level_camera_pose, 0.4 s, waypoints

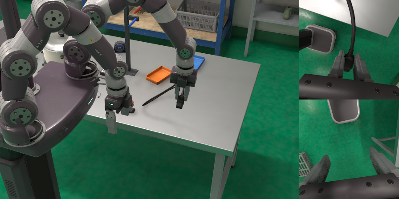R -109 898 1058, 0 100 0, 36 0 93, 94. L 123 939 1255, -3 100 6, 97 4 -25, 25. Base. Camera 2028, 0 61 80, 100 0 0
R473725515500600500536500593094 L531735564497600506597504475025 B500500500

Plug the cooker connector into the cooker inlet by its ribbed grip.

R473724515500600500536500593094 L528732562496600507595506469000 B501500500
